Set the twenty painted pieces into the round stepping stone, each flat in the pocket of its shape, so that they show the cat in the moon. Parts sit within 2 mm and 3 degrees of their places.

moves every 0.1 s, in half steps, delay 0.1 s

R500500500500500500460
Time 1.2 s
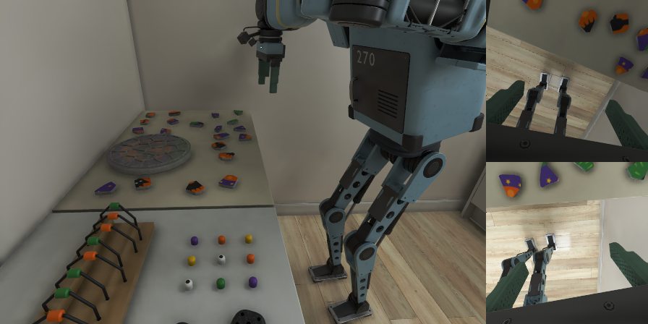C528 R529555536499600500478500598110e568478599 L518545456500600501478499598110e552489387

R493500493500492500460 L503498490500498500500
R484500479500478500462 L508492473500494500500
R464502453500450500500 L517484438500488500500
R441502425500420500500 L528474403500482500500
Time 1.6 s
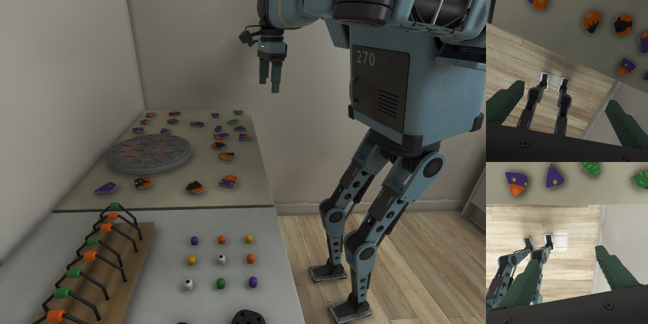C528 R525555531499600500459500591065e561472593 L520543449499600500474500596110e554488380

R430504406500404500500 L534468383500478500500
R427504402500400500500 L536468379500478500500
R432504409500404500500 L538470378500478498500
R439502421500414500500 L538468380500478498500e574486403
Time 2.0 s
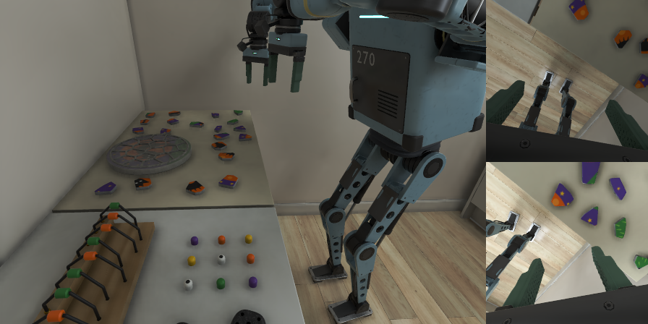C528 R510556510500600500408500540066e542466571 L528537423499600501458499591110e566486356

R453502438498432500500 L538466380500476498500e583488409
R471500460498456500500 L536466381500476498500e587490418
R484498479500478502500 L536468381500478500500
R494500495500492502500 L538468380498478500500
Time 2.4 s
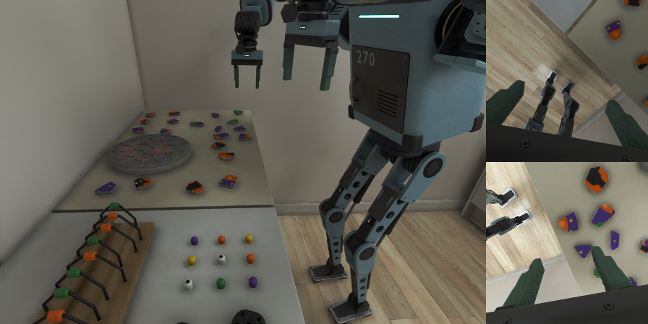C528 R503556500500600500400500505065e536468562 L537529397499600501442499582110e586484338

L536468381498478498500
L536468383500478498500
L535470389500478498500
L531472397498480500500
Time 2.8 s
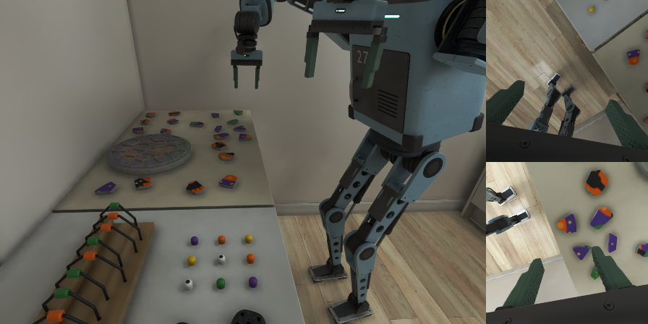C528 R503556500500600500400500504065e536468562 L546523371499600501429499571110e606487327

L523478420498484500500e555502483
R500500500 L514486449500490500500
L506494475
L501498492498498498500
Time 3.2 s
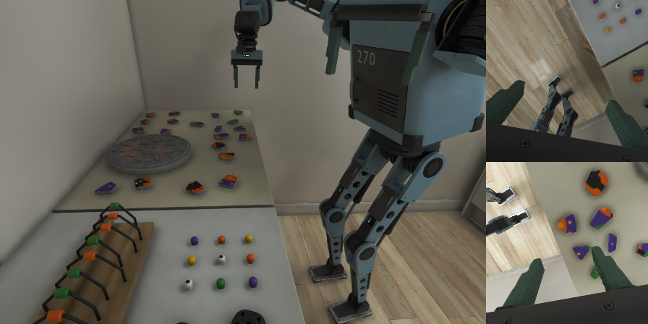C528 R503556500500600500400500504065e536468562 L550519359499600501424499565110e615487325

hold
L500500500500500500500
hold
hold
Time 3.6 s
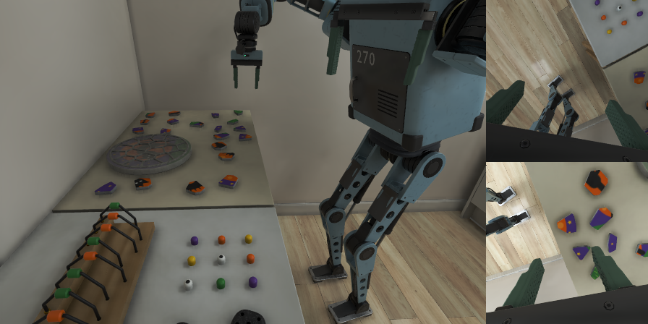C528 R503556500500600500400500504065e536468562 L550519358499600500424499564110e615487325

R500506500500500498500 L498506500e496512498
R500520500e492518501 L496520500500500498500e486530497
R500536502500500498500e486528501 L498534500e481554494
R500542500500500498500e484536503 L498542500502500498500e479570492
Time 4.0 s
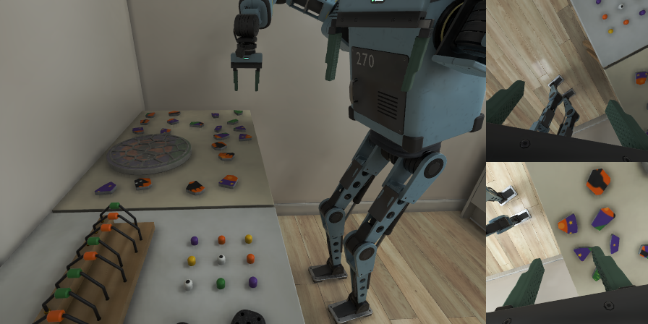C528 R503561500501600500400501504065e534472562 L549524358500600500424500565110e613494324

R502550500e484542501 L500550500e481578492
R500548500e486540501 L500550500e485576493
R500544500e488538501 L500544500e488564495
R500532498e492532503 L500532500e490548497
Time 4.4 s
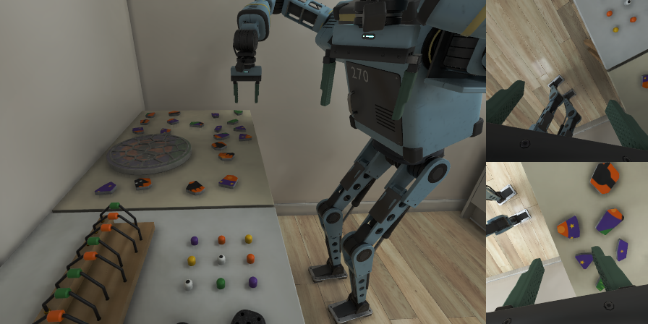C528 R503572500502600500400502504065e531481562 L549535358501600501423500564110e609510322

R500528500e496530502 L500526502e492540497
R500534500e496534502 L502534502e494544497
R500538500e494540502 L502540500e494548497
R500534500e496538504 L500536498e496542496
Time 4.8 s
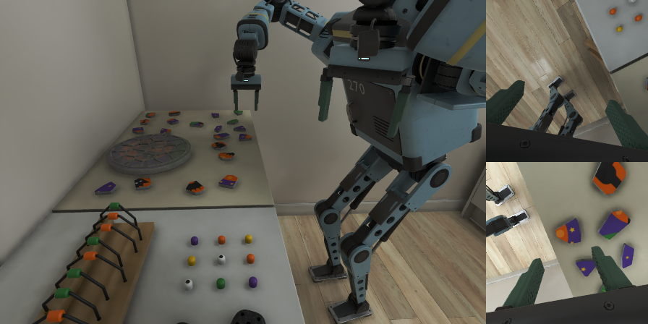C528 R503579500502600500400502504065e529489563 L550543358501600501424501564110e608520322

R500534500e498536502 L500534500500500502500e498538496
R500538500e496538502 L502538502e498542496
R500538500500500502500e496536500 L500538500e498542498
R498536500e498532500 L500536500e498538498
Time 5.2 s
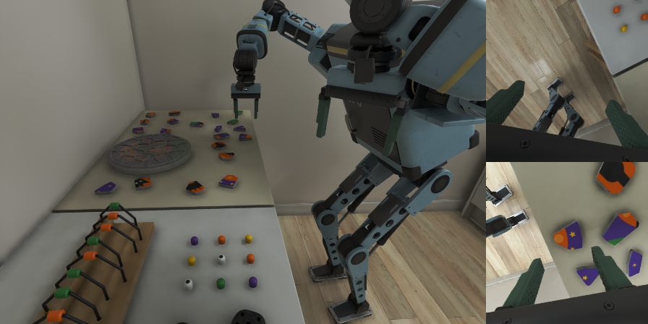C528 R503588500501600500400501504065e529497563 L550551358500600501423500564110e608529321

R498536500e498534500 L500536500e498538498
R500538500e498536500 L500538500e498540498
R500534500e500534500 L500536500498500502500e498542498
R500524500500500502500e502528502 L500526500e496536498
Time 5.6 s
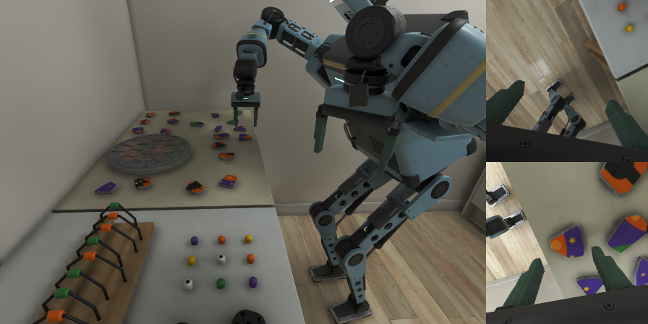C528 R503596500501600500400501504065e528504563 L550559358500600500424500564110e607538320

R500512500e502512500 L500512500e496520500
hold
hold
hold
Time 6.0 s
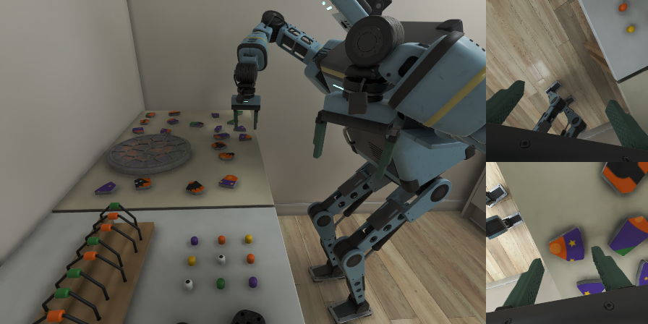C528 R503597500500600500400500504065e529506563 L550560358499600500424499564110e606540320

hold
L502502500
R500510500
R500526498500498500500e488524503
R500536496500496500500e483542507
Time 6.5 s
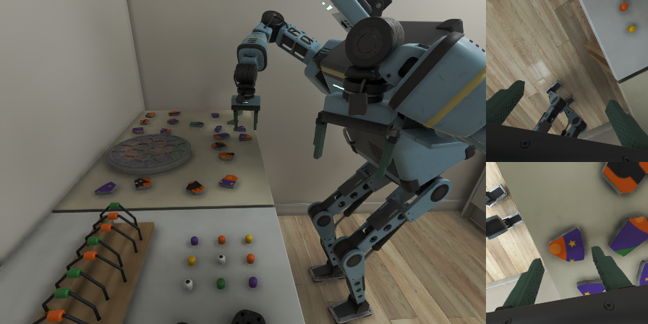C528 R503598500500600500400500504065e527508563 L550560358499600500424500564110e607541320

R500540498e483546509
R500534500e487538507
R500522500
R500512500
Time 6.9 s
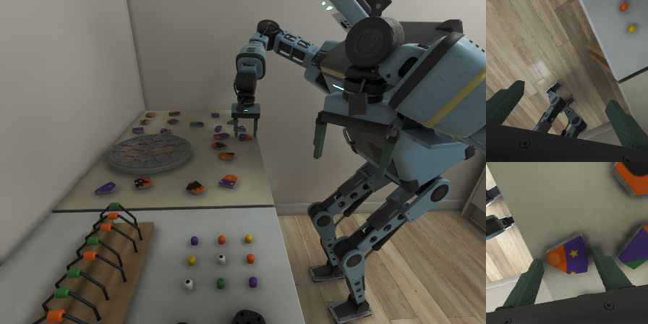C528 R502606500500600500400500502065e524516564 L550560358499600500424500564110e607541320

hold
hold
R500500500500498500480
hold
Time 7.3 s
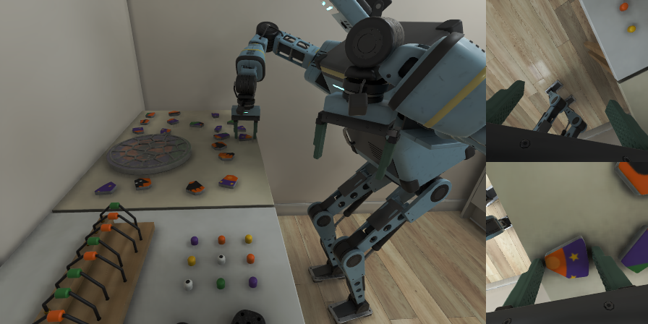C528 R502607500500600500400500502065e524516564 L550560358499600500424500564110e607541320

hold
hold
hold
hold
R500484500500500500490
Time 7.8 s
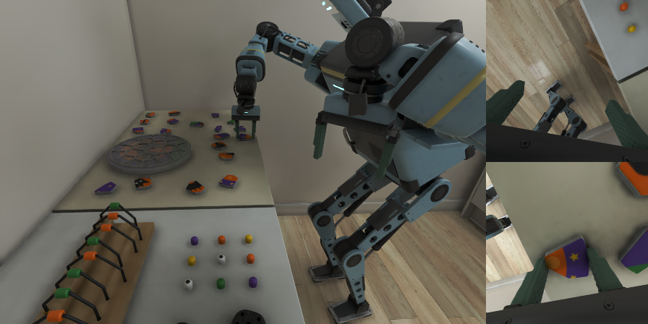C528 R502607500500600500400500501053e524516564 L550560358500600500424500564110e607541320

R500466502500502500500
R495452514500508500500 L500500500
R489446537500516500500
R476452570500528500500
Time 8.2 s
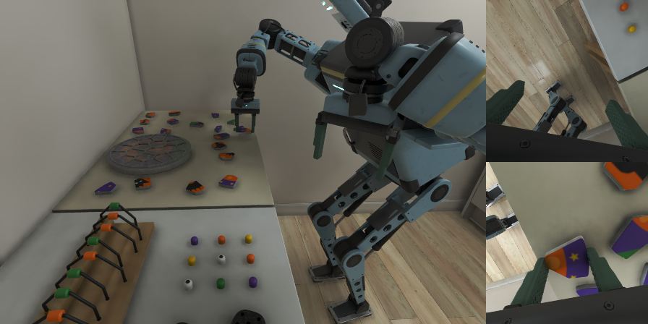C528 R501597504499600500400499508053e529512569 L550560358499600500424500564110e607541320

R466466601500540500500
R463482613500546500500
R464494615500548500500e550532564
R462498616502548500500e543538555
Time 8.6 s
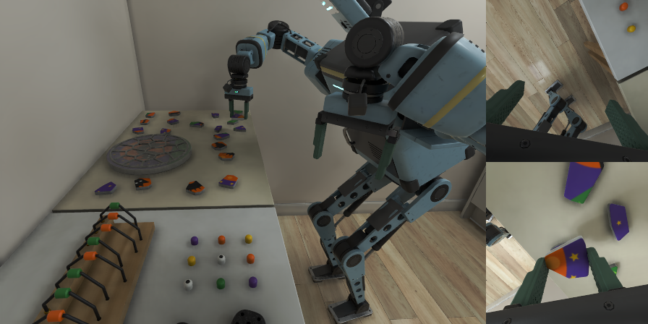C528 R493592527500600499408500540053e541516585 L550560358499600500424500564110e607541320

R462500616502546500500e538534543
R461502614502546500500
R463504611502546500500
R465506605502544500500
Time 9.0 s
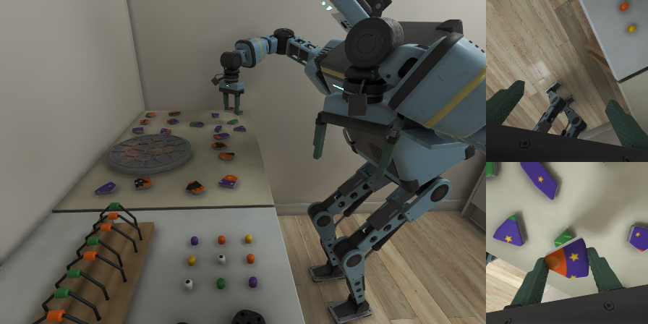C528 R484593552500600500428500569053e548523593 L550560358499600500424500564110e607541320

R470506593502538502500
R477504564502526502500
R487504539500516500500
R493502517
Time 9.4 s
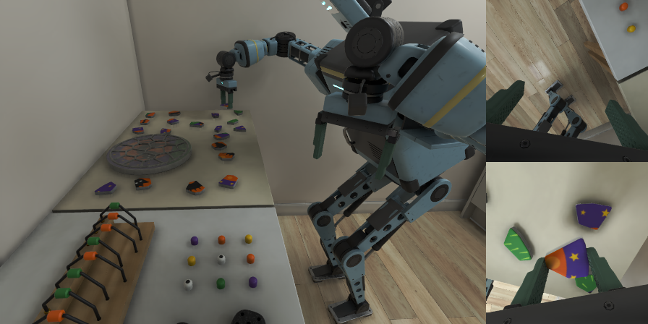C528 R479594567500600500445500583053e550525595 L550560358499600500423500564110e607541320

hold
hold
hold
hold
B501500501
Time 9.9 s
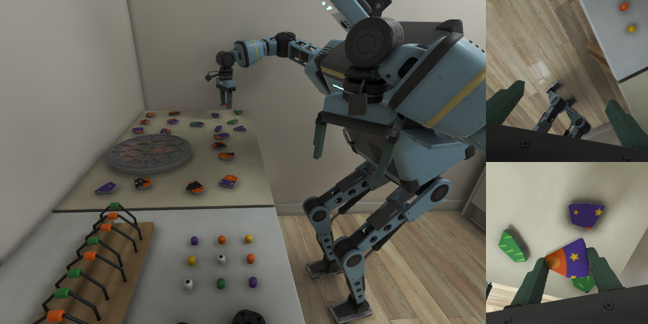C528 R479594568500600500445500583053e550526595 L550560358500600500424500564110e607541320

B506498508
B515496521
B527493536
B538491549
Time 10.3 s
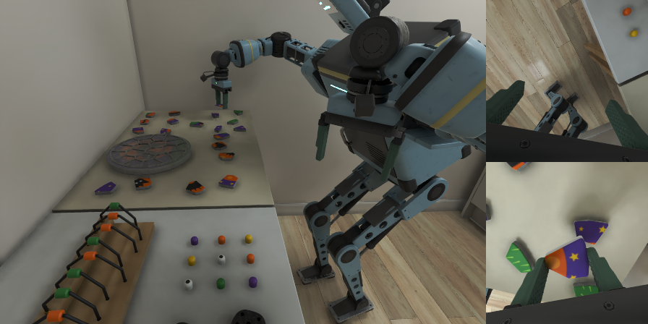C528 R467594559500600499440500580053e536526590 L551560354499600500420499560110e609541320

B545490559
B550489566
B553489570
B553489570
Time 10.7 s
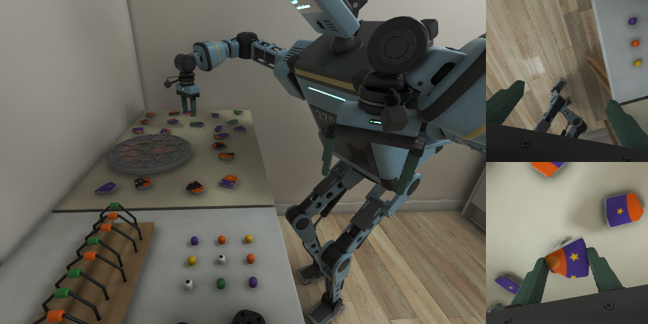C528 R430594525500600500425500567053e491525569 L552560341499600500410500543110e617541318

R500500500 B551489567
B546490561
B538492551
B529493540
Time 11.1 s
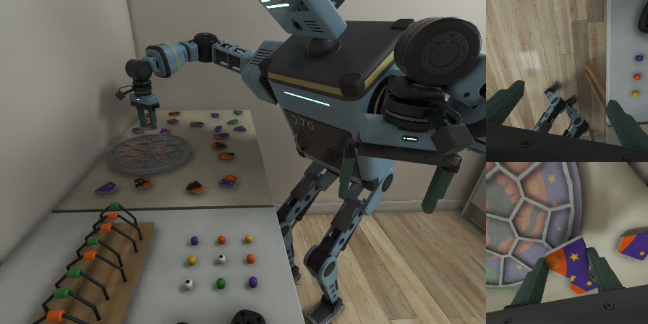C528 R402594486501600500414501551053e454525542 L556561328500600500403500525110e624541319

B519495526
B508498511
hold
hold
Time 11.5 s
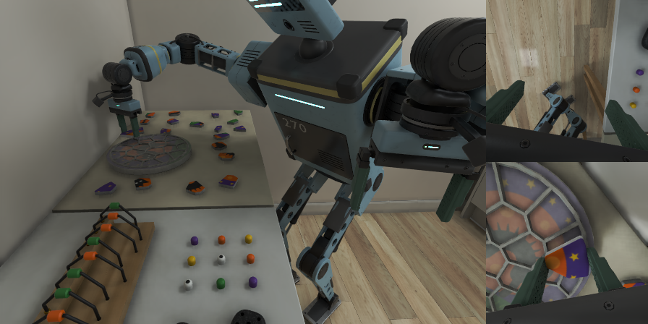C528 R396594476500600500412500547053e445526533 L558561325500600500402500520110e626541319

hold
hold
hold
hold
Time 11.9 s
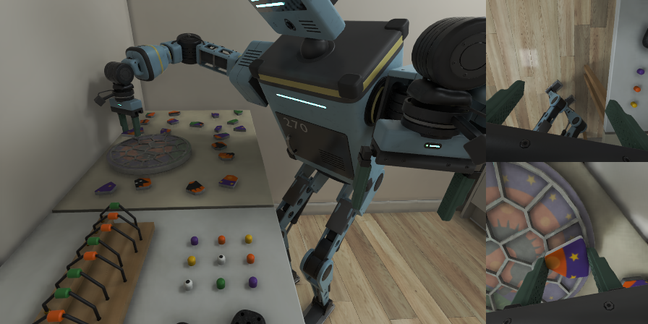C528 R396594476500600500412500547053e446526534 L558560325500600500402500520110e626541319

hold
R495500492500498500500
R493502487
R495508490
R498516496
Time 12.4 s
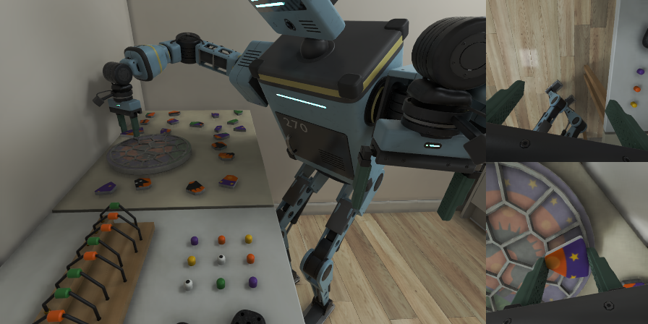C528 R395594474500600500411500546053e445525531 L558560325500600500402500520110e626541319

R500526500
R500528502
R500522500
R500512500500500500510
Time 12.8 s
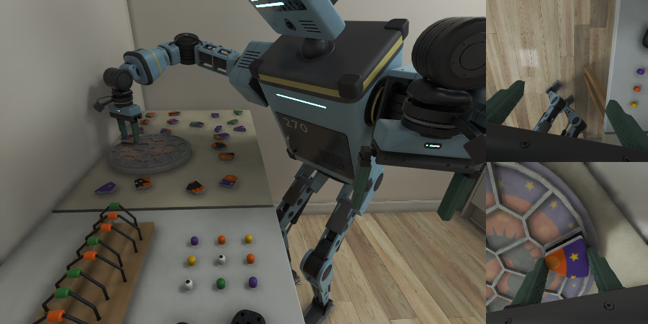C528 R395600474500600500411500546053e444526531 L558560325500600500402500520110e626541319

R500506500500500500507
hold
hold
hold
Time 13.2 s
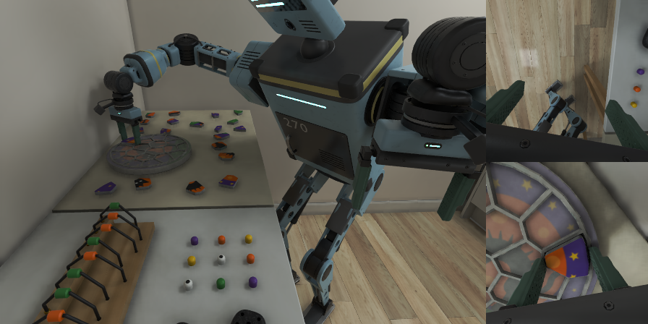C528 R395601474500600500411500546060e444526531 L558560325500600500402500520110e626541319

hold
R500484500
R500470502500500500508
R497468514500508500500
R493472535500518500500
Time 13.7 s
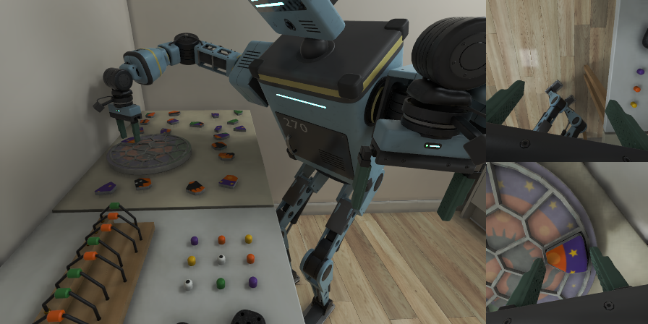C528 R395597475500600500412500547068e445525532 L558560325500600500402500520110e626541319

R486478567500534500500
R480486594500550500500
R477498606500556500500
R477508606502556500500
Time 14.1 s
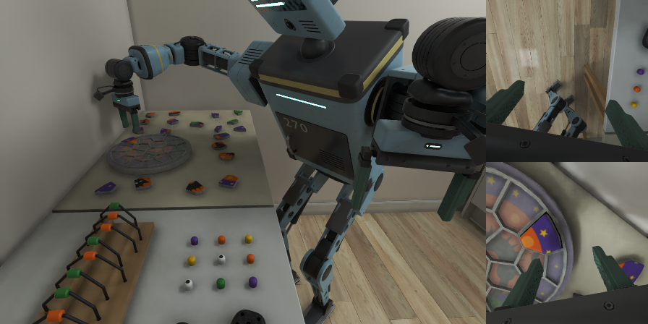C528 R391593491500600499430501571068e450532543 L558560325500600500402500520110e626541319

R480516598502552500500
R481520584502544500500
R487518561500532500500
R493512537500520500500
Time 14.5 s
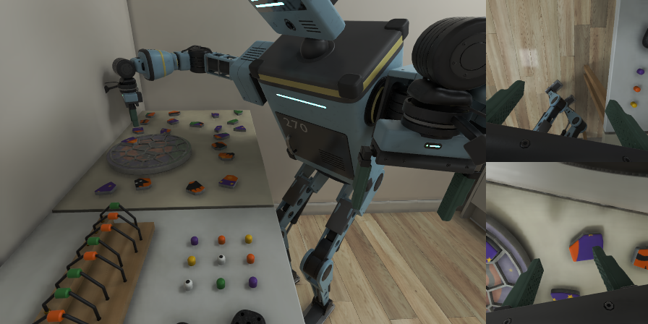C528 R387596511500600499460501592068e454540549 L558560325500600500402500520110e626541319

R495506516
R498502504502502502500
hold
R500498500500500500500
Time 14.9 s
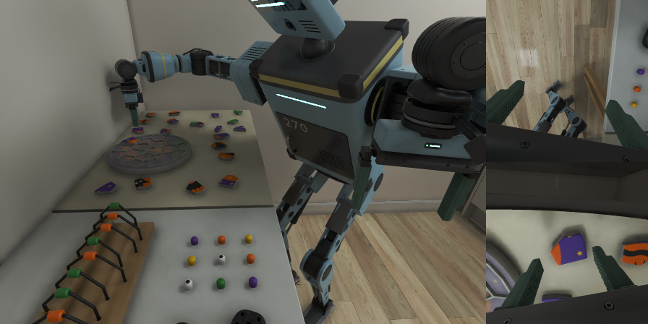C528 R386598514500600500466500594068e455541550 L558560325500600500402500520110e626541319

hold
R500502500
R500516500500502500500
R500532502
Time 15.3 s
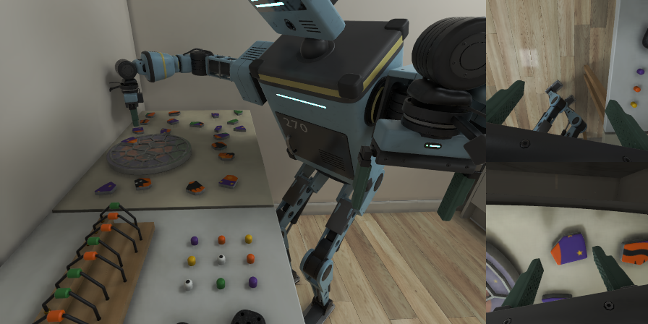C528 R386598515500600499466500594068e455541550 L558560325500600500402500520110e626541319

R500538504500502500500
R502536502500502500500
R502524500
R500514500
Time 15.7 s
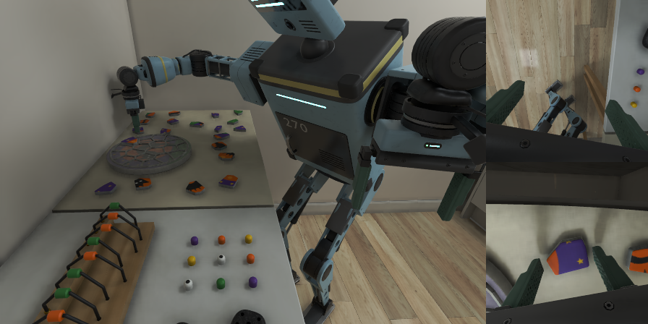C528 R386605515500600500468500595068e455542550 L558560325500600500402500520110e626541319

hold
hold
R500500500500500500480
hold
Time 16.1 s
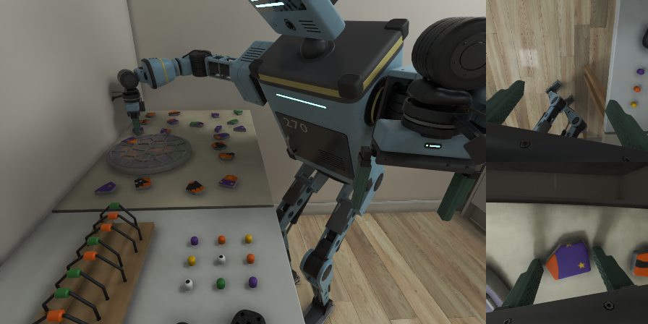C528 R386607515500600499468500595068e455542549 L558560325500600500402500520110e626541319

hold
hold
hold
hold
R500482500500500500490
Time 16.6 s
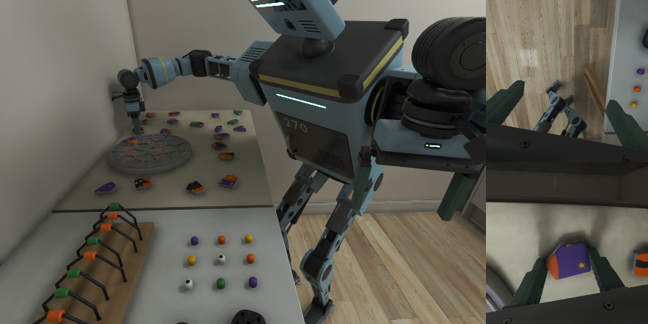C528 R386607515500600499468500595055e455542549 L558560325500600500402500520110e626541319

R502466498
R511452487500504500500
R526446474500510500500
R550454452500518500500
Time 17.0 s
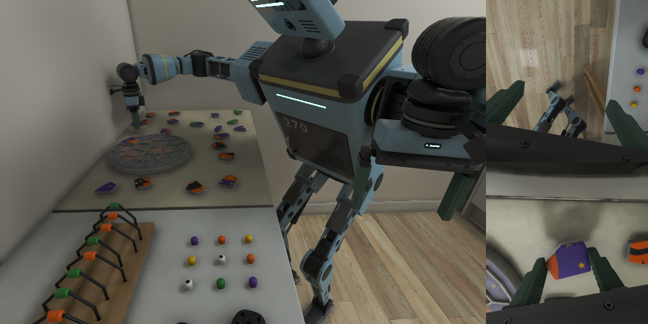C528 R389597512500600499471500596055e456543551 L558560325500600500402500520110e626541319

R571468432500524500500
R582486423500526500500
R582502423500528498500
R574514428500526498500
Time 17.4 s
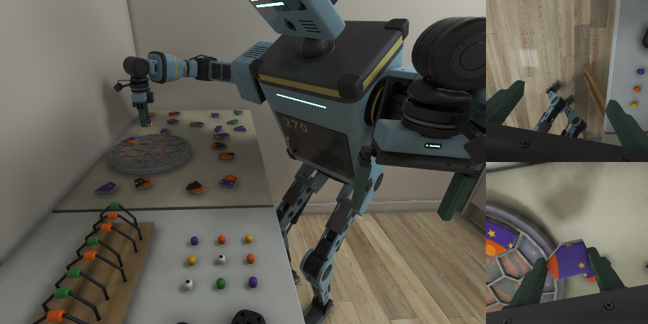C528 R406593497499600500491500600055e458549553 L558560325500600500402500520110e626541319

R565518436500522498500
R548518454498516498500
R530514473498510498500
R515508489
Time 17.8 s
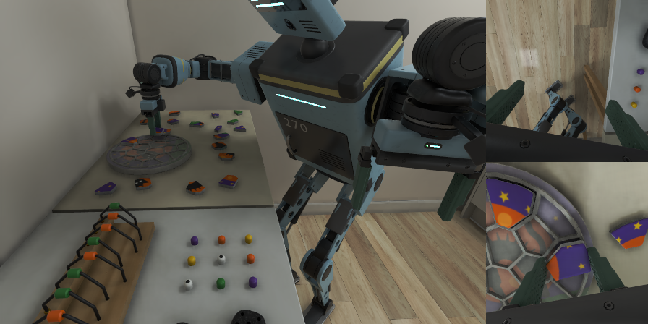C528 R417597487500600500503500600055e457547552 L558560325500600500402500520110e626541319

hold
hold
hold
R494506501
R490510501
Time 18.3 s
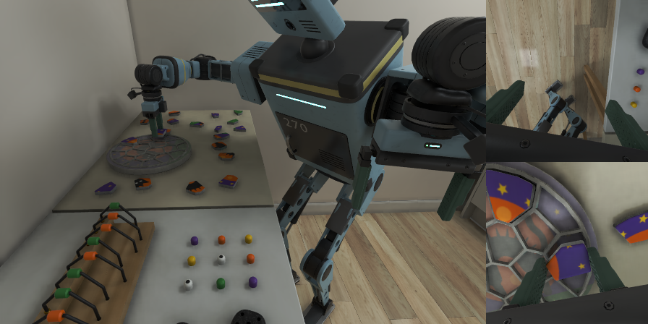C528 R417597486500600499503501600055e457547552 L558560325500600500402500520110e626541319

R494514501
R498516500
R500514500
R500508500500500500510
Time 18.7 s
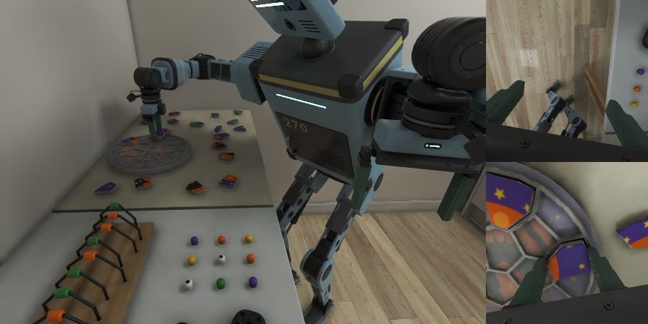C528 R416600486500600499503501600055e457546552 L558560325500600500402500520110e626541319

R500504500500500500507
hold
hold
hold
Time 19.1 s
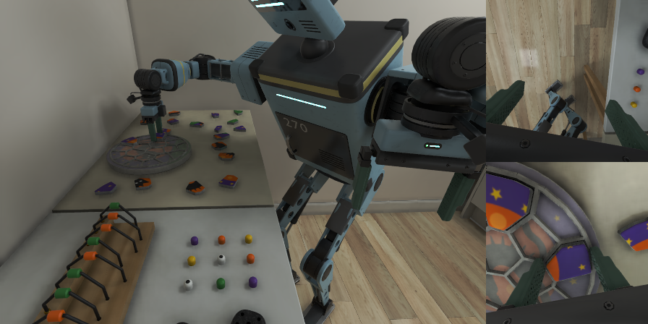C528 R416601486500600499503501600062e457546552 L558560325500600500402500520110e626541319

hold
R500486500
R499472508500502500503
R498472552500516500500e530554524
R496482599500532500500
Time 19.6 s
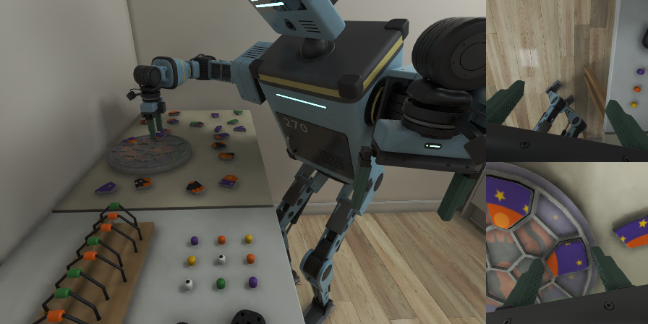C528 R415596491500600499508501600065e460551554 L558561325500600500402500520110e626541319

R500502614500536500500e563592533
R500510598502530500500e555554528
R501508560502518500500e531520515
R500502520e513504507
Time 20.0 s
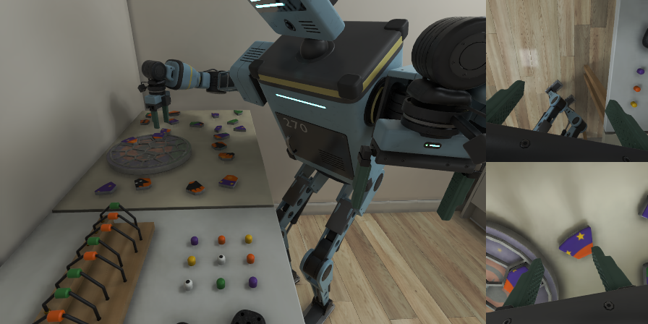C528 R415597511500600499529501596065e471565560 L558560325499600500402500520110e626541319

R498502504502502500500
hold
R500502500
R500516502e506496505
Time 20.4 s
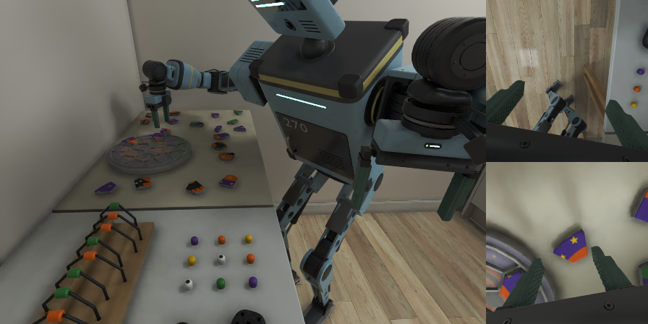C528 R415597511500600500530500595065e471565560 L558560325500600500402500520110e626541319

R501530506500502500500e511492509
R501536506e513498509
R502534502e508502505
R502526500e506502503
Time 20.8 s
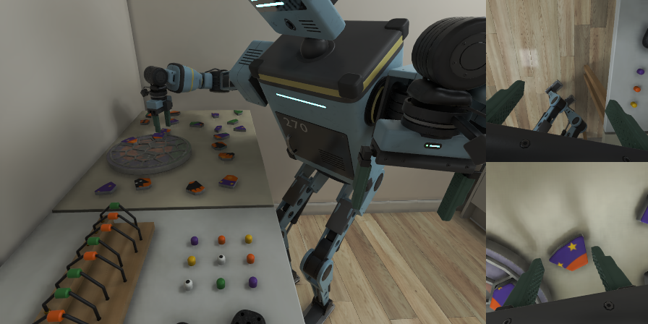C528 R415605512500600500531500595065e473564562 L558561325500600500402500520110e626541319

R500514500e504504502
R500506500
hold
R500500500
